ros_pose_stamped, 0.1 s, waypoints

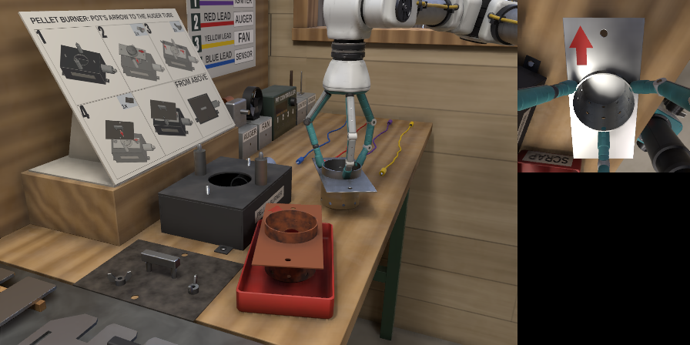R 455 -195 939, -1 0 -100, -100 -3 1, 70, tips 0 -42 199, 36 21 199, -35 20 199. Base. Camera 168 625 1236, 47 -81 -34, -87 -50 0
pose: {position: {x: 0.4552, y: -0.1951, z: 0.9392}, orientation: {x: 0.717, y: -0.697, z: -0.002, w: 0.002}}
gripper: {position: 0.0699}
thumb: {thumb_x: 0.0000, thumb_y: -0.0419, thumb_z: 0.1989}
index: {index_x: 0.0356, index_y: 0.0214, index_z: 0.1993}
middle: {middle_x: -0.0352, middle_y: 0.0203, middle_z: 0.1993}
base: {forward: 0.0000, left: 0.0000, turn_left: 0.000}

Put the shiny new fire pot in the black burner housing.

pose: {position: {x: 0.4557, y: -0.1947, z: 0.9535}, orientation: {x: 0.717, y: -0.697, z: -0.001, w: 0.001}}
gripper: {position: 0.0549}
thumb: {thumb_x: 0.0000, thumb_y: -0.0214, thumb_z: 0.1952}
index: {index_x: 0.0096, index_y: 0.0044, index_z: 0.1923}
middle: {middle_x: -0.0106, middle_y: 0.0056, middle_z: 0.1934}
base: {forward: 0.0000, left: 0.0002, turn_left: 0.000}
